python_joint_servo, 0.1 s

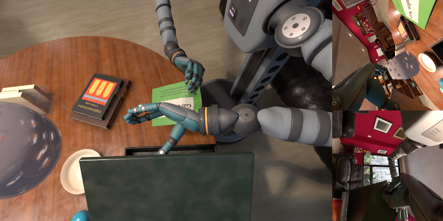R joints 68 31 -112 107 -139 -37 144, 306 141 228, 37 91 -19, -70 41 59, 0, tips 20 44 123, 22 52 126, 4 50 125, -13 53 120, -28 52 109. L joints 41 99 -50 127 11 -10 1, 487 305 340, 91 30 -27, -31 95 0, 96, tips 16 5 124, 21 -106 124, 4 -106 125, -13 -107 122, -28 -104 102. Torso joints 485. Camera 446 449 729, -6 -46 -89, -96 26 -7
right.servo_j([1.191, 0.541, -1.951, 1.864, -2.418, -0.654, 2.514])
right.gripper.move(0.000)
right.move_thumb(0.020, 0.044, 0.123)
right.move_index(0.022, 0.052, 0.126)
right.move_middle(0.004, 0.050, 0.125)
right.move_ring(-0.013, 0.053, 0.120)
right.move_little(-0.028, 0.052, 0.109)
left.servo_j([0.718, 1.734, -0.867, 2.213, 0.188, -0.176, 0.025])
left.gripper.move(0.096)
left.move_thumb(0.016, 0.005, 0.124)
left.move_index(0.021, -0.106, 0.124)
left.move_middle(0.004, -0.106, 0.125)
left.move_ring(-0.013, -0.107, 0.122)
left.move_little(-0.028, -0.104, 0.102)
torso.move(0.485)

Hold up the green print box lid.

right.servo_j([1.227, 0.534, -1.972, 1.868, -2.428, -0.648, 2.508])
right.move_thumb(0.019, 0.064, 0.113)
right.move_index(0.019, 0.034, 0.118)
right.move_middle(0.005, 0.045, 0.122)
right.move_little(-0.028, 0.051, 0.109)
left.servo_j([0.714, 1.736, -0.863, 2.213, 0.191, -0.174, 0.022])
left.move_thumb(0.015, 0.007, 0.123)
